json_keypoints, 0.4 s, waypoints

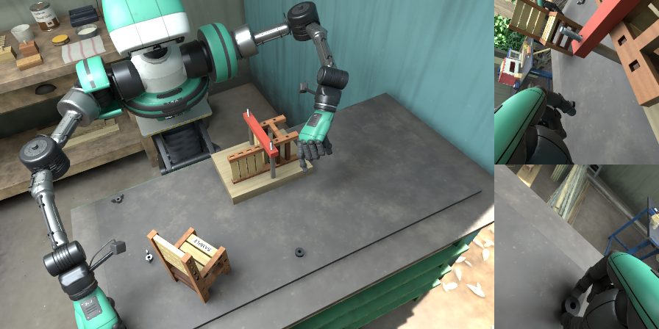R 752 -325 27, 2 0 -100, 99 12 2, 11, tips 15 28 124, 15 63 126, 6 44 74, -10 40 66, -21 39 60. L 591 295 142, 36 10 -93, -27 96 0, 54, tips 15 0 125, 15 -94 126, 6 -44 74, -10 -41 66, -21 -39 59. Base. Camera 1126 -80 843, -64 21 -74, 40 91 -9
{"right": {"points": [749.5, -325.3, 147.2, 736.3, -327.1, 26.9, 766.8, -323.2, 27.5], "thumb": [14.9, 27.7, 124.4], "index": [15.1, 63.0, 126.0], "middle": [6.2, 43.9, 73.9], "ring": [-9.7, 40.1, 66.2], "little": [-21.4, 39.3, 59.6]}, "left": {"points": [547.7, 282.7, 253.6, 580.8, 330.7, 142.3, 601.0, 259.0, 142.3], "thumb": [14.8, 0.5, 124.6], "index": [15.1, -94.3, 125.6], "middle": [6.4, -43.8, 74.0], "ring": [-9.8, -40.7, 66.1], "little": [-21.0, -39.4, 59.3]}, "base": [0.0, 0.0, 0.000]}

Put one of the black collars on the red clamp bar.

{"right": {"points": [747.7, -323.4, 147.9, 738.9, -325.1, 27.8, 758.8, -322.6, 28.0], "thumb": [16.1, 37.9, 121.7], "index": [17.2, 50.1, 122.2], "middle": [6.2, 43.9, 71.5], "ring": [-9.7, 40.1, 63.7], "little": [-21.4, 39.3, 57.6]}, "left": {"points": [547.6, 282.4, 253.4, 580.6, 330.6, 142.1, 601.0, 258.5, 142.1], "index": [14.8, -93.8, 125.6], "middle": [6.4, -43.8, 74.1], "ring": [-9.8, -40.6, 64.5], "little": [-20.7, -39.4, 59.4]}, "base": [-0.1, 0.3, 0.000]}
